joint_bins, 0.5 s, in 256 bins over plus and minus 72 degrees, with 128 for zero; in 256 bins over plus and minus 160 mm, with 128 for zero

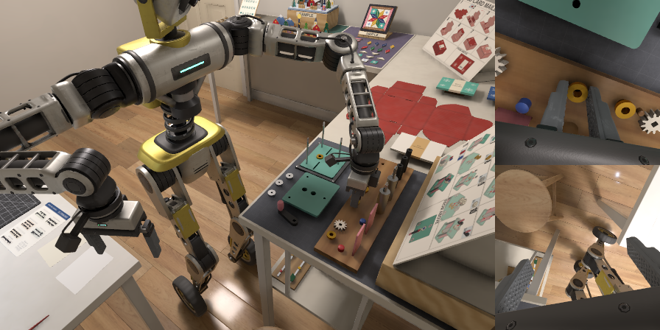R joints 132 92 -131 130 -91 92 -90, 300 -358 196, 0 0 -100, -79 -62 0, 110. L joints 82 33 -109 76 -91 66 59, 509 198 36, 0 -1 -100, -26 97 0, 23. Torso joints 451. Base. Camera 763 -420 715, -57 50 -65, 71 70 -8

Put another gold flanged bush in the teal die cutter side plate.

128 128 128 128 128 128 128 255 140 143 130 152 129 137 134 0 128 128 128 128
